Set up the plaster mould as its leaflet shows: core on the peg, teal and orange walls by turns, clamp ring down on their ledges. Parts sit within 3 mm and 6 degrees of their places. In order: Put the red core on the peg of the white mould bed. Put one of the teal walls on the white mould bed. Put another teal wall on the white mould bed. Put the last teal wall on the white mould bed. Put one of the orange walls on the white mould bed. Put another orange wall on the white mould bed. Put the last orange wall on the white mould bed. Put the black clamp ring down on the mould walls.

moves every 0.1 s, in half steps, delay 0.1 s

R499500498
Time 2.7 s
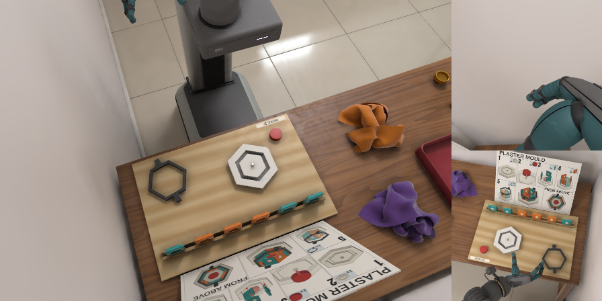C566 R466602369527536411404512475080t513490603i518589604m503590605e501591493

B505499500
B516496500
B532491500
B546487500
B555485500
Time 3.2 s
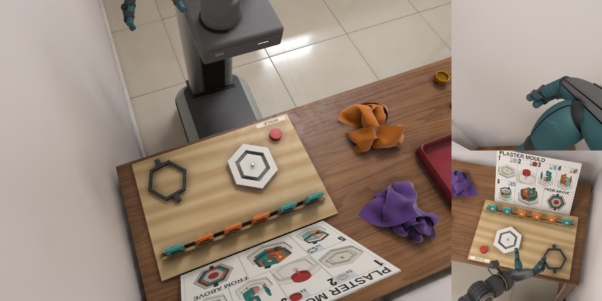C566 R467602361527535410404512475080t513490603i518589604m503590605e502590487

B558485500
B554486500
B544488501
B529492501
B513496500
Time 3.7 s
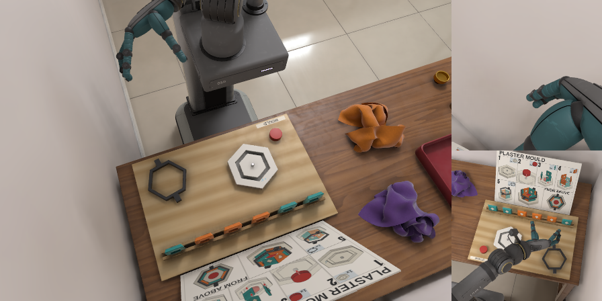C566 R469602333527536411404512475080t513490603i518589604m503590605e503591460

hold
hold
hold
hold
hold
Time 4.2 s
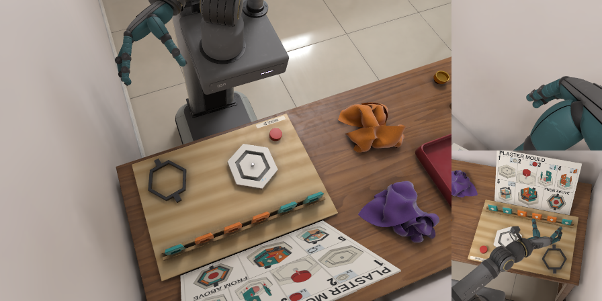C566 R468602333527536411404512475080t513490603i518589604m503590605e503591457

Ri499500500m500493500
Ri497500500m500474495
Ri496500500m501455478
Ri496500500m502456461
Rm501474463
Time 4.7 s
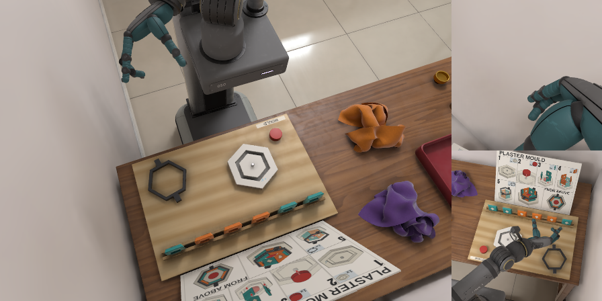C566 R468602333527536411404512475069t513490603i515589604m505553593e503591457

Rm501491479
hold
Rm500499497
R502502499503498501500t500503501i500497501m500500498
R511506500510494503500t500504501i500495501
R524516506520486507500t500504501i500495501
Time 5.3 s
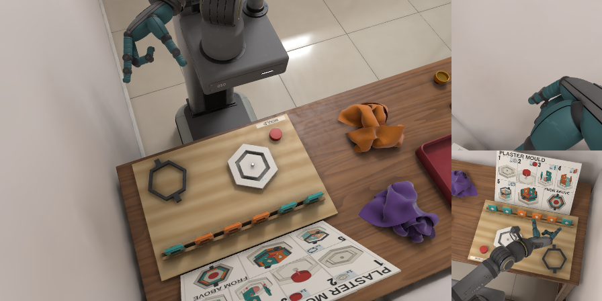C566 R468602333527536411404512475059t513490603i513587605m505536563e503591457

R549532511534472515500t500505501i500496500
R572548520547460523500t500506500i500499499e461504511
R594564526556452530500i500502499
R608576529560448535500
R615584531560446539500i500503498
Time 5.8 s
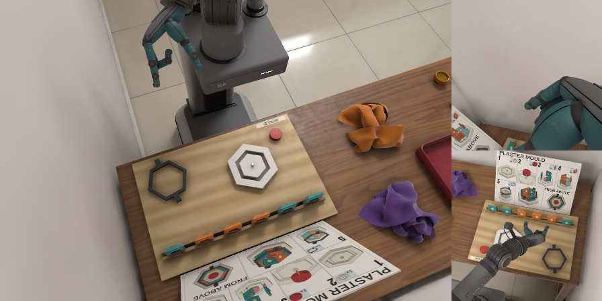C566 R478609336537557427409509461046t513498605i513577607m505537562e497591459

R617590530560444544500i500503498
R616594528555444548500t500504501i500504499
R614598529552444551500t500512501i500496501m500500498
R611602528547444555500t500499500i500504498m500500501
R609604527544444558500i500504498m500500501
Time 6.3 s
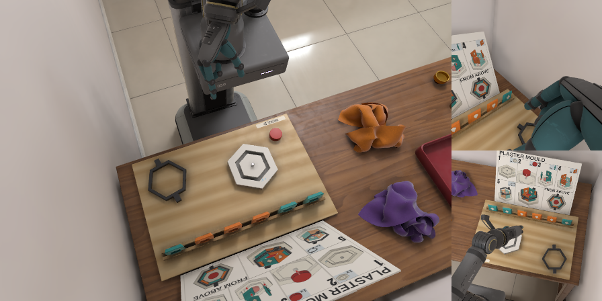C566 R503630345531591474429504430038t513505605i513575608m505537561e493588453

R606610526538444560500i500506498m500500501
R602616527534444562500i500504498
R598622527531444563500i500504498e519474405
R594626526525444565500i500505498
R587632525521442567500t500510501i500498500m500500499
